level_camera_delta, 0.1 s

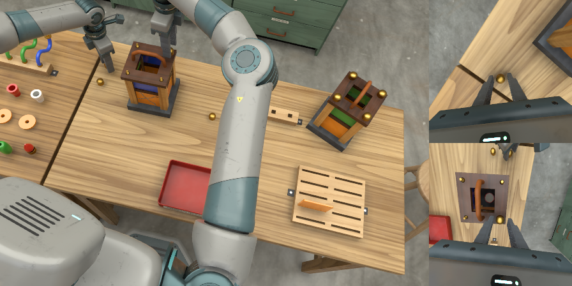R -75 833 681, 0 100 0, 28 0 96, 40. L -317 1040 758, 0 100 0, 57 0 -82, 40. Base. Camera 1053, 7 91 40, 100 -8 0

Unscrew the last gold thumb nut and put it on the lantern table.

R500512499500486500460 L500470500500500500500 B500500500
